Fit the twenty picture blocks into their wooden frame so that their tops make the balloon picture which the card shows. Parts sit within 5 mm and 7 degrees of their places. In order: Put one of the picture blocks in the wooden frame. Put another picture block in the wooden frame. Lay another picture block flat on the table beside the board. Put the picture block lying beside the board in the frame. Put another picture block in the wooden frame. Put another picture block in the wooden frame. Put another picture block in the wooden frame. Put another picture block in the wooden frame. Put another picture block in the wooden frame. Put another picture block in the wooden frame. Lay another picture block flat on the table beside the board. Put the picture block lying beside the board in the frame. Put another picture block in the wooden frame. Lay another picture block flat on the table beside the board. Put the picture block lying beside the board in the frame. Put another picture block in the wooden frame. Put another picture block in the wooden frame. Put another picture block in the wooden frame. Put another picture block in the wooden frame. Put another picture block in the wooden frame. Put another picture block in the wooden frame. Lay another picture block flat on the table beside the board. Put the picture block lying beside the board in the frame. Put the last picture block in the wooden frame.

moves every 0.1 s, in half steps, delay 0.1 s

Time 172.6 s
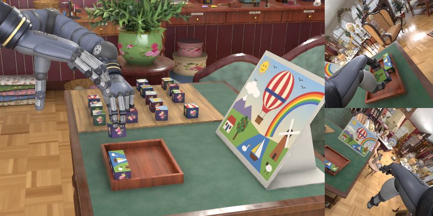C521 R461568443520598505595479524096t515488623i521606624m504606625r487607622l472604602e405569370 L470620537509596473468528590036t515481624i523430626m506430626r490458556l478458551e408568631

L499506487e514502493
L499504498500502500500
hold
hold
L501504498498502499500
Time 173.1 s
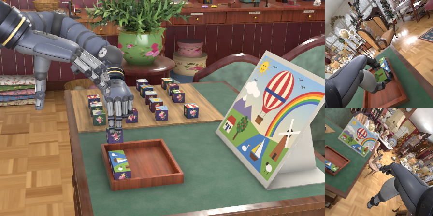C521 R461568443520598505595479524096t515488623i521606624m504606625r487607622l472604602e405569370 L469622533507596472477529593036t515481624i523430626m506430626r490458556l478458551e413569629

L501512496498504499500
L501522498500504500500
L500528500
L500532500
L500534500
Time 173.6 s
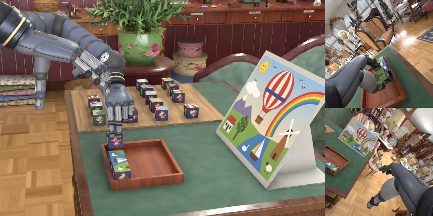C521 R461568443520598505595479524096t515488623i521606624m504606625r487607622l472604602e405569370 L470626533507596471479529593036t515481624i523430626m506430626r490458556l478458551e414571628

L499528498
L497520495
L497514495
L497508497
L499504498
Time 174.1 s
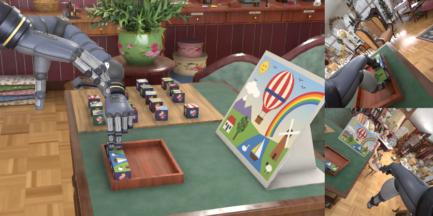C521 R461568443520598505595479524096t515488623i521606624m504606625r487607622l472604602e405569370 L469633532506596471479529593036t515481624i523430626m506430626r490458556l478458551e415573627

hold
L500502500
hold
hold
hold
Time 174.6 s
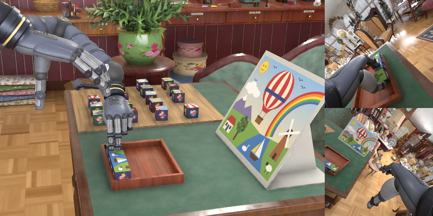C521 R461568443520598505595479524096t515488623i521606624m504606625r487607622l472604602e405569370 L469633532507596471479529593036t515481624i523430625m506430626r490458556l478458551e415574627

Lt500494499i500503499m500503499
L500498500t500501500i500501500m500501500
Lt500501500i500498500m500498500
L500496500t500502500i500497500m500497500
L500486500t500503500i500495500m500496500
L500474500t500507500i500490500m500490500r500501502l500501501
L500460500t500508500i500488500m500488500r500503503l501503503
L499454504t500505500i500491500r500501506l501502505
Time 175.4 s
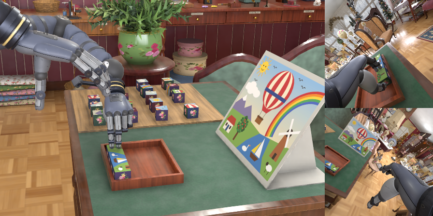C521 R461568443520598505595479524096t515488623i521606624m504606625r487607622l472604602e405569370 L469630532507596471479529593046t515486624i523424626m506425626r490458556l478459551e415573628

L506466516502494501500i500496500r500501504l500501503
L512486532501488502500r500501503l500500502
L522496558503478503500r500500502l500499503e469480516
L533500585506468502500r500500502
L540500604508460502500r500500502
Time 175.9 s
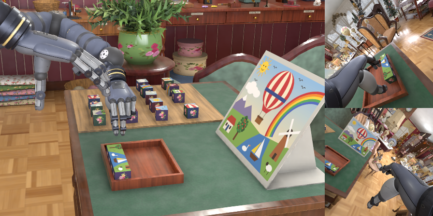C521 R461568443520598505595479524096t515488623i521606624m504606625r487607622l472604602e405569370 L472624539508596474471528592060t514491624i524416626m506416626r490461562l478461556e410569630

L544500613507456504500r500500502l500500501
L545498616507456504500
L547500618507456504500r500499501l500501501
L547502618507456506500r500499501
L547500618507456506500
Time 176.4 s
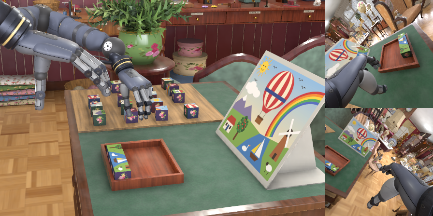C521 R461568443520598505595479524096t515488623i521606624m504606625r487607622l472604602e405569370 L484624569513598484437521575060t514491624i524416626m506416626r490460565l478460559e397565635

L547500618507456506500
L547500616507456506500
L547500618506454508500
L547500618506454508500l501500500
L549500617504456507500
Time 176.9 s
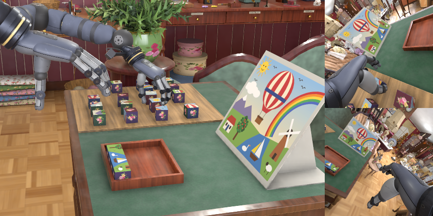C521 R461568443520598505595479524096t515488623i521606624m504606625r487607622l472604602e405569370 L496624601511599494411513544060t514491624i524416626m506416626r490460566l478461559e395564636

L549500617504456507500e533500492
L549500617502456507500e540500490
L549498617502456507500e547498486
L546500614502458509500
L544500605502460507500
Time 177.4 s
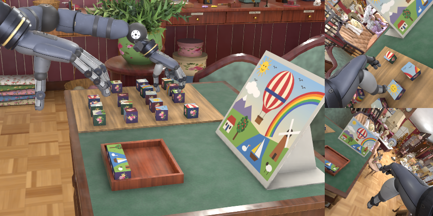C521 R461568443520598505595479524096t515488623i521606624m504606625r487607622l472604602e405569370 L509624633505600499400505505060t514491624i524416626m506416626r490460566l479461559e404565633

L536510582502468507500
L526518559501478504500
L516520531501488502500
L507514512
L501508502502498499500
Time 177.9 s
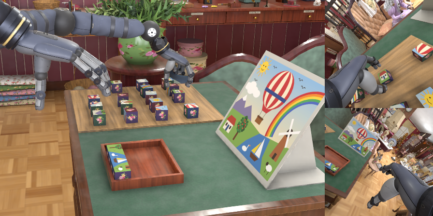C521 R461568443520598505595479524096t515488623i521606624m504606625r487607622l472604602e405569370 L516627652500600499402499479060t514491624i524416626m506415626r490460566l479461559e417567627

hold
hold
hold
L502508501t501495500i500504500m500505500
L502516501500502500500
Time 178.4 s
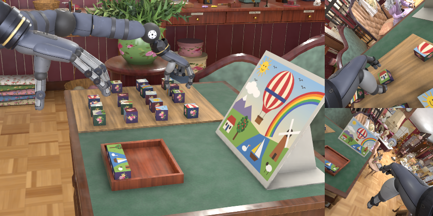C521 R461568443520598505595479524096t515488623i521606624m504606625r487607622l472604602e405569370 L517628653500600500402500478060t514491624i524416626m506416626r490460566l479461559e417567627

L501522498t500495500i500505500m500505500
L501524498t500496500i500505500m500505500
L500520500t500496500i500505500m500506500
L500512500t500496500i500505500m500506500
L500506500t500496500i500505500m500506500
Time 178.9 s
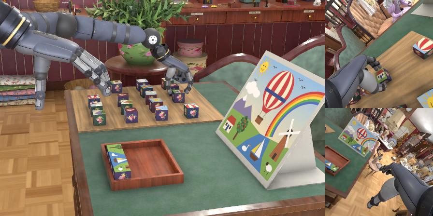C521 R461568443520598505595479524096t515488623i521606624m504606625r487607622l472604602e405569370 L517633653500600500402500479046t515484624i523423626m506424626r490460566l479461559e418569626

Lt500496500i500506500m500506500
Lt500496500i500506500m500506500
L500498500t500501500i500506500m500500499
L500488500t500496499i500502499m500502498
L498474499t501490498i500502499m500504498r500500498l500500498
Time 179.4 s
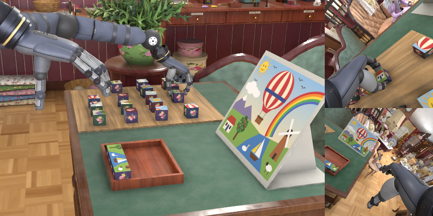C521 R461568443520598505595479524096t515488623i521606624m504606625r487607622l472604602e405569370 L517634653500600500402500479037t515482625i524430626m506430626r490460566l479461559e419570626

L497450495t501487498i500502499m500505499r500500497
L493434488i499504499l501500497
L485446465i499505499m500506499r500500497
L474472441r500500497l501499498
L465490416499498502500l500500498
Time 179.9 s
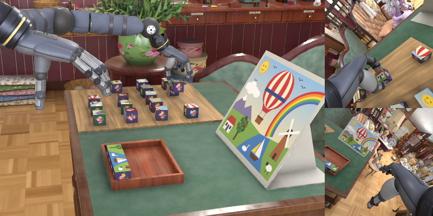C521 R461568443520598505595479524096t515488623i521606624m504606625r487607622l472604602e405569370 L515622649500600500402500479036t515480624i524429625m506430625r490460563l479461556e414565629

L455496397m500506498r500500497l500500498
L450500387
L449500383r500499497l500499498
L449500383
L449500383e486494505
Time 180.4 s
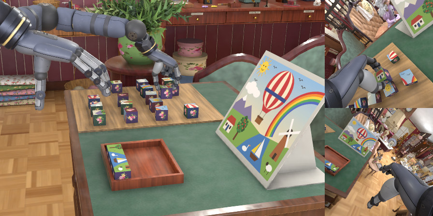C521 R461568443520598505595479524096t515488623i521606624m504606625r487607622l472604602e405569370 L504621623500600501402500478036t515480624i524429625m506430625r491460559l479460553e401564634

L449502381499498502500r499499498l500499498e497494503
L449500383e510496501
L451500383
L451500383r500498499
L449502381
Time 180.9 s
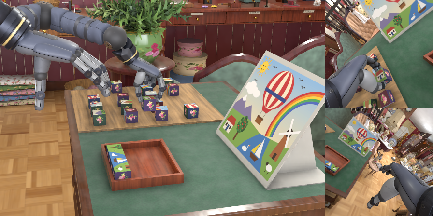C521 R461568443520598505595479524096t515488623i521606624m504606625r487607622l472604602e405569370 L490621592500600501403500477036t515480624i524429625m506430625r490458556l478459551e401563634

L449500383
L451500383499498502500e567504473
L451500383e581502460
L453500388e585502453
L455500397500500500500e583508446
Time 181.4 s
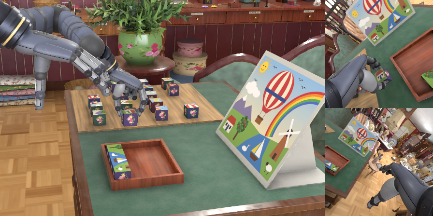C521 R461568443520598505595479524096t515488623i521606624m504606625r487607622l472604602e405569370 L476621557500600500403500476036t515480624i524429625m506430625r490457556l478459551e422565624

L464504418e570510448
L474508441e553506456
Re499500498 L486508467e530506475
L495506486
hold
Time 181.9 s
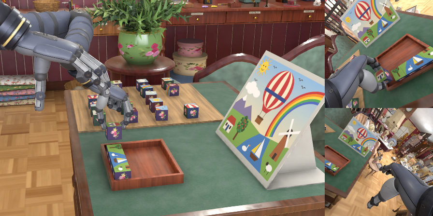C521 R461568443520598505595480524096t515488623i521606624m504606625r487607622l472604602e405569370 L469622541500600500403500476036t515480624i524429625m506430625r490457556l478459551e433566615

hold
hold
L500500500
hold
L499504498508502500500
L500510494515504500500
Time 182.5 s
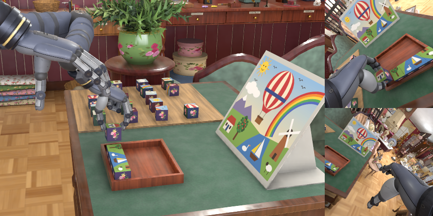C521 R461568443520598505595479524096t515488623i521606624m504606625r487607622l472604602e405568370 L468623540500600500403500476036t515480624i524429625m506430625r490457556l478459551e434567615

L502514494512504501500
L501518498
L499520498
L499522496
L501522496
